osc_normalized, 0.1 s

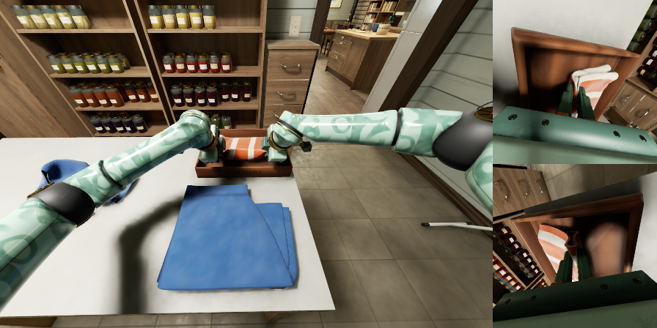R 678 -81 49, 56 14 -82, -82 -1 -57, 10. L 672 97 50, 55 -15 -82, 83 2 56, 10. Base. Head 0 43. Camera 204 0 434, 73 0 -68, 0 -100 0

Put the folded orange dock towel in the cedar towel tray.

[-0.009, -0.001, -0.006, 0.000, 0.000, 0.000, 0.88, -0.009, -0.002, -0.004, 0.000, 0.000, 0.000, 0.88, 0.000, 0.000, 0.000, 0.000, 0.000]
